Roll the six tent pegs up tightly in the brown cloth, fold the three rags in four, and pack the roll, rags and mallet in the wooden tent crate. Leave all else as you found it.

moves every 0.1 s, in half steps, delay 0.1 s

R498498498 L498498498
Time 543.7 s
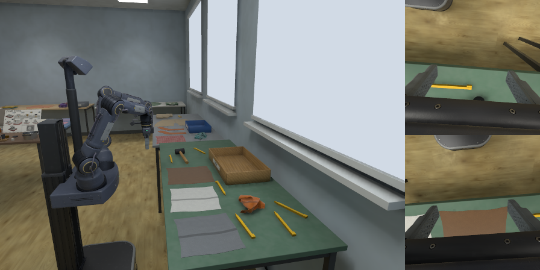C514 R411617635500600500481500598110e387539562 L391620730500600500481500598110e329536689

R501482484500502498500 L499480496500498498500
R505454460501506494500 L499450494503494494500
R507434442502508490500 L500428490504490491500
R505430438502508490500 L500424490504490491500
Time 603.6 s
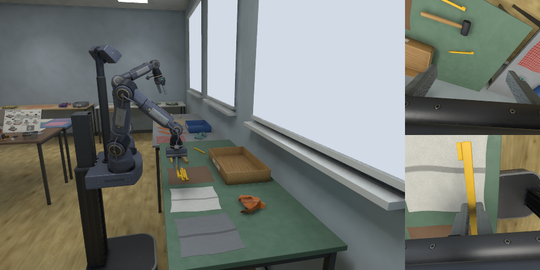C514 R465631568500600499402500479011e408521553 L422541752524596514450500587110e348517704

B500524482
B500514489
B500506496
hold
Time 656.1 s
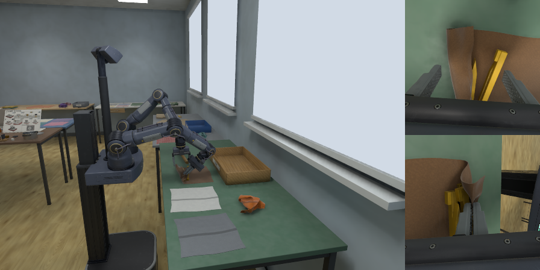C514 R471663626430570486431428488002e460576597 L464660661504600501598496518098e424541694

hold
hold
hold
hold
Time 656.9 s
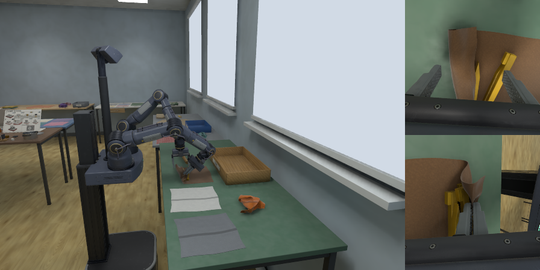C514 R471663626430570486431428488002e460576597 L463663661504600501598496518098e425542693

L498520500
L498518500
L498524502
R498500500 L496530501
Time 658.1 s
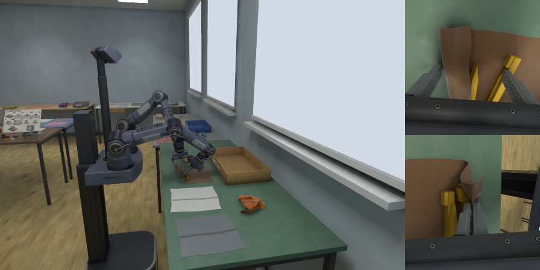C514 R471663626430570486431428488002e460577597 L465666660511599501598489519098e426543689

L487530506
L487532506501502516500
L485532505501502518496
L485534505
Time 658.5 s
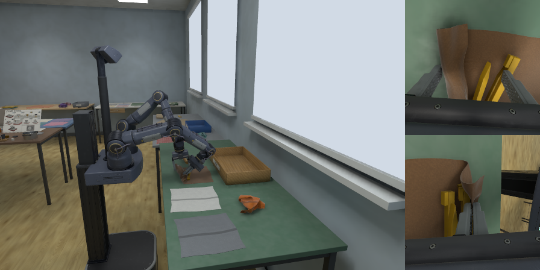C514 R471663626430570486431428488002e460577597 L465666660512599501598488519095e426543689

L483536505501500518496
L483538505
L481540505502500521496
hold
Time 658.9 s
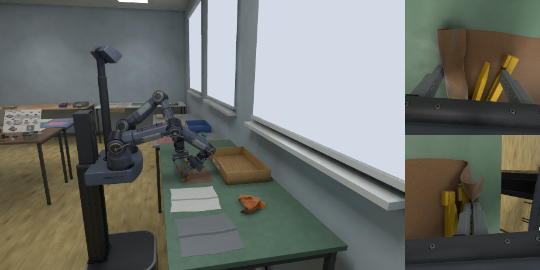C514 R471663626430570486431428488002e460577597 L465666660512599500598488519089e426543689

L477542504502502521496
L477544504
L477546504502502523496
L477548504
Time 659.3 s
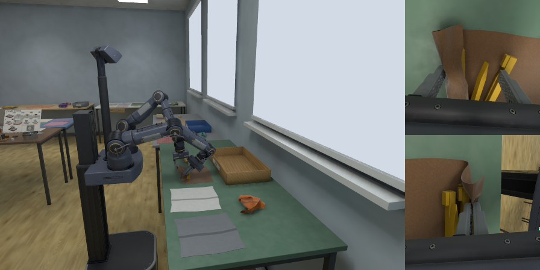C514 R471663626430570486431428488002e460577597 L466666660512599501597488519084e426543689

L475548504502502525496
L473550505
L473552505502502525496
L473554505501502527500
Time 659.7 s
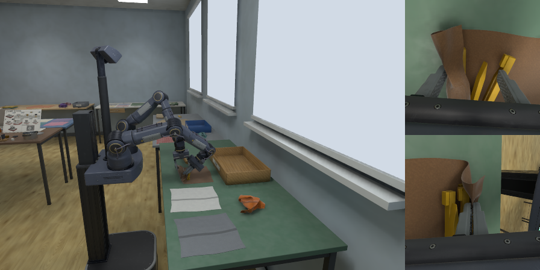C514 R470663626430570486431428488002e460577597 L466666660512599501597488519080e426544689

L473554505501502527496
L500500500500500500500
hold
L506500501500500500504
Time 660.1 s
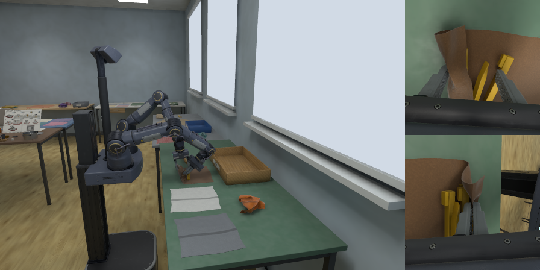C514 R470663626430570486431428488002e460577597 L466666660512599500598488519074e426544690

hold
hold
L500500500500500500500
hold
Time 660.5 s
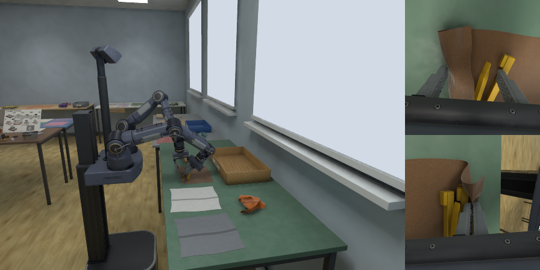C514 R470663626430570486431428488002e460577597 L465666660512599500598488518078e426544690

hold
hold
hold
hold
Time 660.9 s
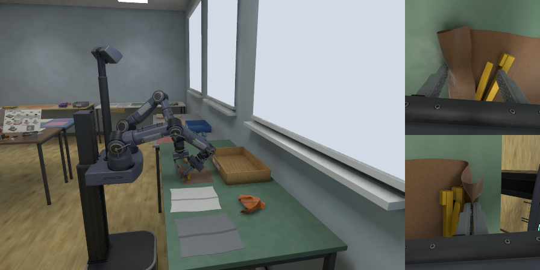C514 R471663626430570486431428488002e460576597 L466666660513599500597487519078e425543689

hold
L496500499500500500496
L496494499
L498486502500500502509
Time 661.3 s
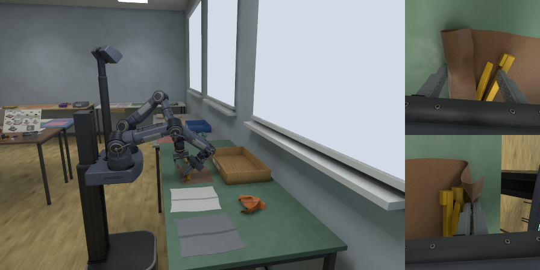C514 R471663626430570486431428488002e460576597 L466666660513599500597487519078e425543689

R496498499 L498482502
R496496499 L498482498500500500520
L501488492498502502500
R498498500 L506492489493502503525
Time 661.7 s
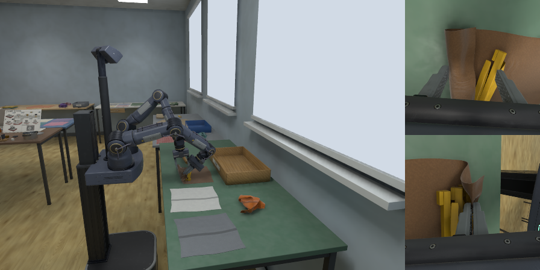C514 R471662626430570486431428488002e460576597 L466663660512599500598488519074e424541691

R498498502 L508496487491500504500
R498496502 L507498485491500506507
L507500483489500506500
R496496499 L507500483489502504505
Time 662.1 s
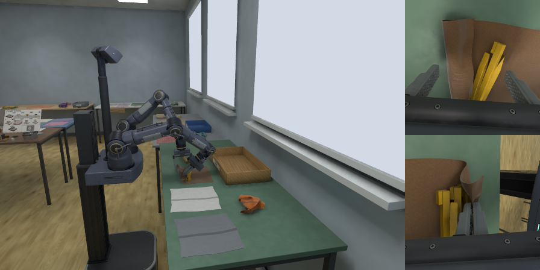C514 R470662626430570486431428488002e460575597 L468662657509599494598493519105e425543695

L507498483491502504500
L507498485491500504500
R498498500 L504498491493500503500
hold
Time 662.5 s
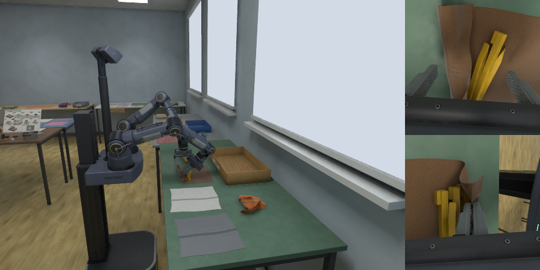C514 R470662626430570486431428488002e459575597 L470662654505599487598497518110e428547699

hold
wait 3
L498502500
hold
hold
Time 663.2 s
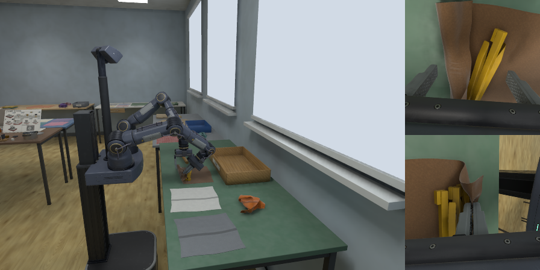C514 R470661626430570486431428488002e459575597 L470662653504599486598498518110e428547699

hold
L498500502
L498506502
L498510500500500498500
L498510500
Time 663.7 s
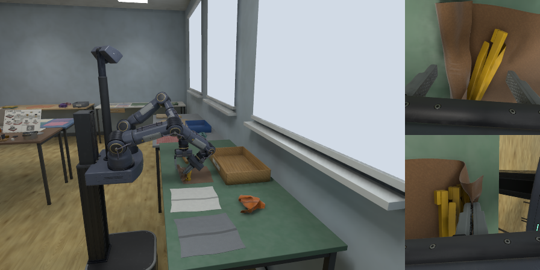C514 R470661626430570486431428488002e459575597 L470663654504599486598498518110e428548699

L498508500
L498510500500500498500
L500510500
L498510500500500498500
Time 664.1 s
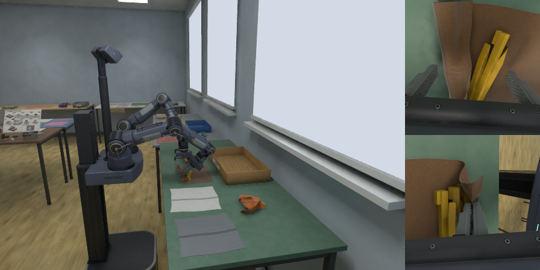C514 R470661626430570486431428488002e459575597 L470665653506599486598497518110e429549698

L498510500
L498510500500500498500
L498510502
L498510502500500498500
